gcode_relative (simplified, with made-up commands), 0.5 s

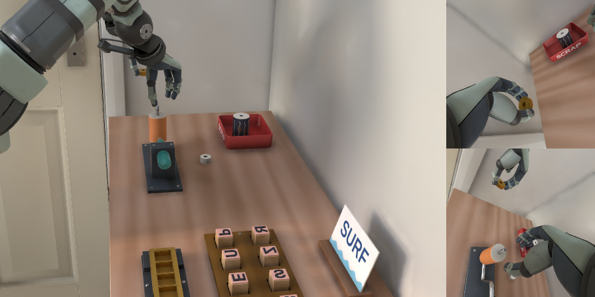R 484 52 955, 1 -1 -100, 91 42 0, 44, tips 12 11 104, 20 67 105, 5 68 105, -8 34 54. L 523 227 959, 0 0 -100, -100 -8 0, 23, tips 13 -21 104, 20 -56 105, 6 -57 105, -9 -36 47. Base. Camera -70 -1038 1415, 50 75 -43, 84 -54 3

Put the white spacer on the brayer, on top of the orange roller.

T1 G91 G1 X48.1 Y-63.3 Z-51.7 A0.4 B0.2 C-2.5 S33.1
T1 M100 (thumb) 0.7 7.7 -0.5
T1 M100 (index) 0.0 -4.8 0.0
T1 M100 (middle) 0.0 -4.5 -0.5
T2 G91 G1 X0.3 Y-0.5 Z0.0 A0.0 B0.0 C0.0 S7.3
